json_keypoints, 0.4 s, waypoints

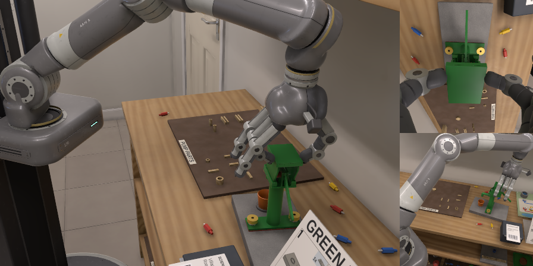R 724 -47 239, -6 10 -99, -90 -43 2, 50, tips 0 -38 161, 30 100 173, 0 35 164, -30 99 174. Camera 818 -793 675, -31 83 -46, 94 35 0
{"arm": {"points": [732.0, -58.4, 358.3, 755.9, -31.4, 238.6, 692.6, -61.7, 239.7], "thumb": [0.0, -38.5, 161.5], "index": [30.3, 99.6, 173.5], "middle": [0.0, 35.0, 163.5], "ring": [-30.3, 99.4, 173.6]}}

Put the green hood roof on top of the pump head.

{"arm": {"points": [731.5, -57.4, 354.2, 748.6, -32.6, 234.8, 698.5, -56.6, 235.5], "thumb": [0.0, -35.7, 160.9], "index": [30.3, 100.2, 173.5], "middle": [0.0, 31.5, 162.8], "ring": [-30.3, 100.2, 173.3]}}
